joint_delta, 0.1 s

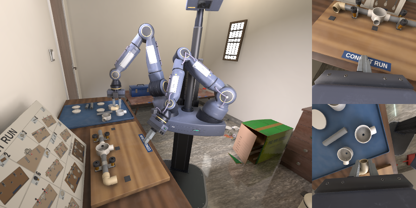R joints 22 -7 -49 127 -18 40 -79, 121 -476 100, 0 0 -100, -32 95 0, 25. L joints -94 75 -44 115 -33 -24 70, 350 -202 35, 50 -46 -73, -67 -74 1, 0. Torso joints 533. Base. Camera 938 -38 478, -91 -19 -36, -22 98 4

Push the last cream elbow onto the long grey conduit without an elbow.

R509520545487511507704475 L516503520497481515504501 T499 B500500500
